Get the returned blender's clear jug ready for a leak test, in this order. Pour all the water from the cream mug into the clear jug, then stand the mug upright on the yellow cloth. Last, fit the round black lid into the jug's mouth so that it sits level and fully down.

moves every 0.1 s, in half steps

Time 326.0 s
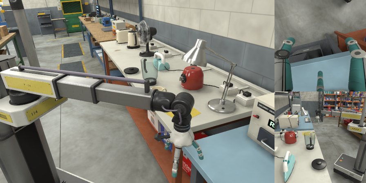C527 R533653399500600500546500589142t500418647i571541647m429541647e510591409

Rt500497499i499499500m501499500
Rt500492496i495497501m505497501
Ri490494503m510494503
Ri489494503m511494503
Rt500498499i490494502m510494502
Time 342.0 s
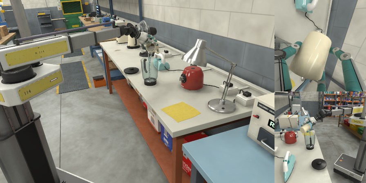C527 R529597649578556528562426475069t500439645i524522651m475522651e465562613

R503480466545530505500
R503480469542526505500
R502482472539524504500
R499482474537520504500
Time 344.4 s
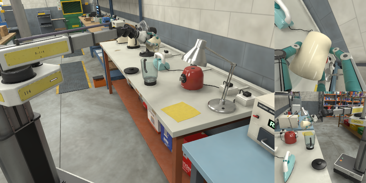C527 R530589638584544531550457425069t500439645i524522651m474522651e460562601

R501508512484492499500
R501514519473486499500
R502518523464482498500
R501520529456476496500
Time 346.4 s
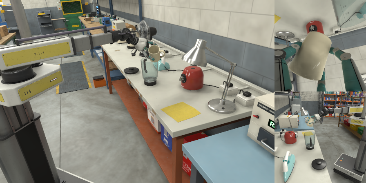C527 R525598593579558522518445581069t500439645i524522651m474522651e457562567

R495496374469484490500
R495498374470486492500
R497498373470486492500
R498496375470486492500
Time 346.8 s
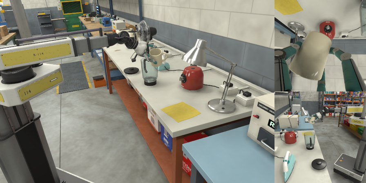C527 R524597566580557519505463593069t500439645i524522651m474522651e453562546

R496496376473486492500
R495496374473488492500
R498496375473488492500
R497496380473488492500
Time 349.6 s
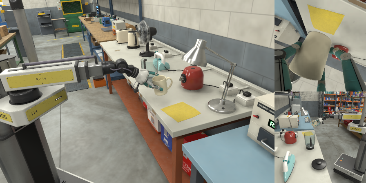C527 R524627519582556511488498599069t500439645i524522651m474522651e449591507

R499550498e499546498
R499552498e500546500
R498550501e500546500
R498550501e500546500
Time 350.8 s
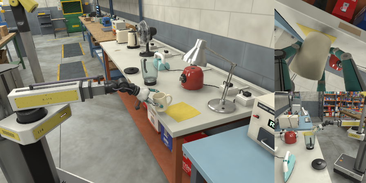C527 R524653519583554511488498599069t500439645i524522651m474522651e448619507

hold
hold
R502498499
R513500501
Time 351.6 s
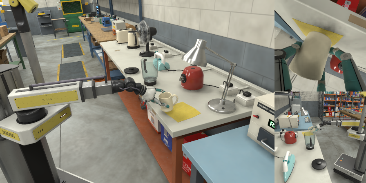C527 R535654520582556511488498599069t500439645i524522651m474522651e458620508

R581506512499500506500
R581506512
R575504509500500503500
R562504508500500503500
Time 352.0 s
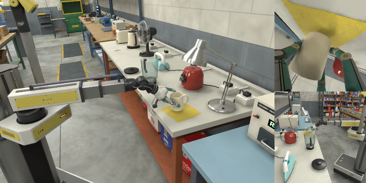C527 R551656523580559511488498599069t500439645i524522651m474522651e476620511

R548504506500500503500
R524510503499500508500
R507516500498500511500
R500518500498500511500
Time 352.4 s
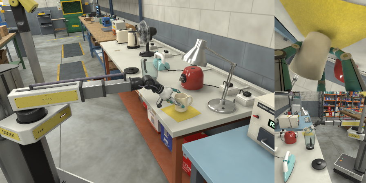C527 R556659523576564511488498599069t500439645i524522651m474522651e484619512

R499516498498500511500
R500514500499500508500
R500508500499500506500
R498506501500500503500
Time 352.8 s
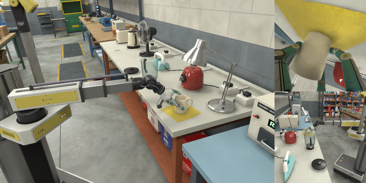C527 R556662523573568510488498599069t500439645i524522651m474522651e487620512

hold
hold
hold
Rt500489499i509505500m492504500
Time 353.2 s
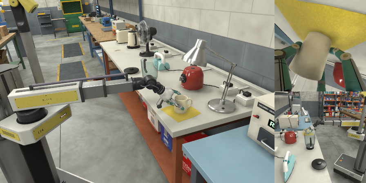C527 R556662523573568510488498599069t500439645i524522651m474522651e487620512

Rt500492501i517510501m483510501
Rt500491500i519511501m481511501
Rt500492500i517510499m481511499
R502502499t500495501i509501497m490502497
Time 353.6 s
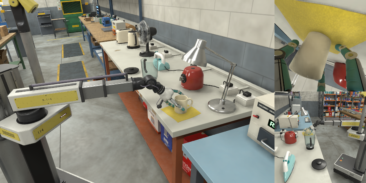C527 R556662523573568510488498599107t500427646i544533652m454534652e487620512

Ri508499497m493499497
Rt500497501i504497497m497497497
R500500500500500500500t500495500i502497497m501497498
Rt500494499i501496497m504497498
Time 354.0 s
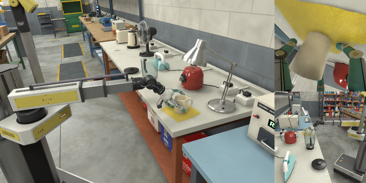C527 R556662523572568510488498599111t500422646i547529648m452530648e487620512

Rt500494499i500497498m503497498
Rt500495499m501498499
Rt500495499
Rt500495499
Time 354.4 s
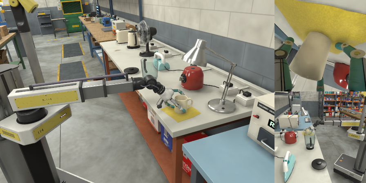C527 R556662523572568510488498599113t500415645i547527647m454527647e487620512

R499492498t500495498e500490500
R499476498t500496498e500476500
R500460500e499462498
R500446500t500499500e497456500
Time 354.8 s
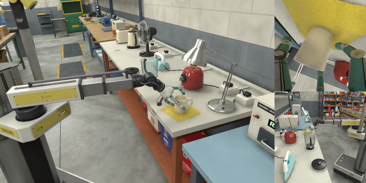C527 R556656523573568510488498599116t500410643i547527647m454527647e487616512

R500440500e494454499
R500444500e494454499
R500446500e497454500
R500446500e497454500
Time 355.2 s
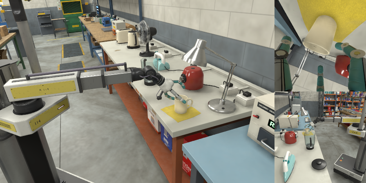C527 R556645523574567510488498599116t500410643i547527647m454527647e486605512

R500448500e497454500
R500452500e502454499
R500462500e506456501
Re503474500
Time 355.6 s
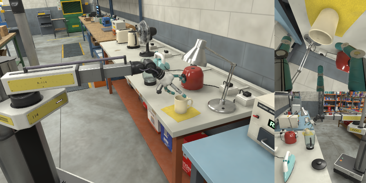C527 R556637523572568510488498599116t500410643i547527647m454527647e487596512

hold
R500502500
hold
hold
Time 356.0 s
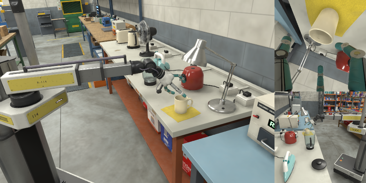C527 R556637523572568510488498599116t500410643i547527647m454527647e487595512

R489498512500498500500t500511503i498499500m501499499
R476498529503496500500t500514503i496498500m504497499
R458496549506492501500t500515502i496498500m507495500
R449496563507490500500t500512500i496498500m504497500
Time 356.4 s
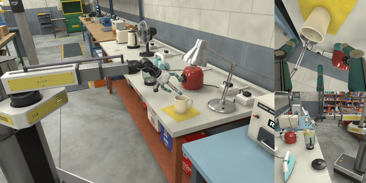C527 R550636530572568515484496599099t500426647i543525647m458524647e483595515

R438496572507490500500t500511500i496497500m504497500
R432498581509490499500t500511500i496497500m503498500
R429498584509488499500t500511500i496498500
R430498585508488501500t500511500
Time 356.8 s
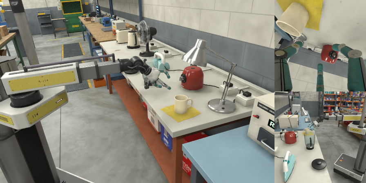C527 R536636547571566524476490597084t500440647i539522647m461522647e470595524

R432496584508488501500t500511500
R433496586508488501500t500511500
R433496586508488501500t500511500
R433498586507488503500t500506499i491494498m510495498
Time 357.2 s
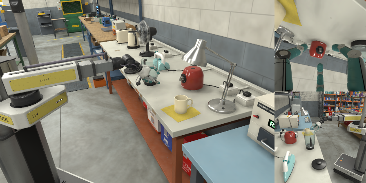C527 R522635566568565533469485594073t500454647i538522647m462522647e458595534

R433498586507488503500t500501500i500499500m500501500
R434498587508488504500t500501500i502501500m498501500
R435498589508488504500
R435498589507490503500
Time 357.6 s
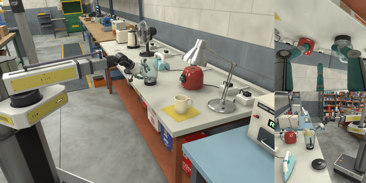C527 R508635584564565542462479590072t500455646i538521646m462522646e448595544

R436498591507490503500
R438498589505490504500
R441498590506490505500
R442498592506490505500
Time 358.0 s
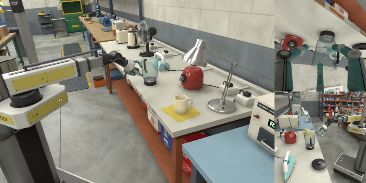C527 R495635603559565548457475587072t500456646i538522646m462522646e440595557

R444498595505490504500
R447500595505490504500
R448500597505490504500
R451498598505490504500
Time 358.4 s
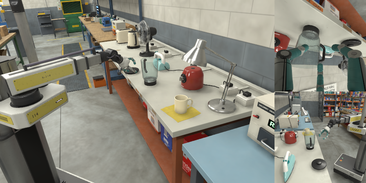C527 R483634624554565554452471583072t500456646i538522646m462522646e433595571

R455498600505490504500
R459500602505492504500
R464500603505492504500
R470500604505492504500
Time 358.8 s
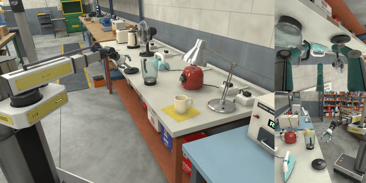C527 R475634645549565559448467579072t500456646i538522646m462522646e429595587

R477500606505492504500
R482502607501494504500
R489514607494494509500
R499526603488494514500
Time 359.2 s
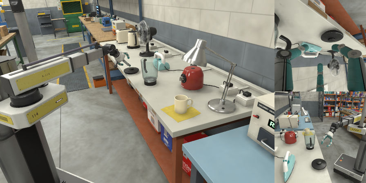C527 R471636667543568560446466577072t500456646i538522646m462522646e430594607

R507540598479496519500
R510548588473496521500
R513548579470496523500
R515544570469498522500
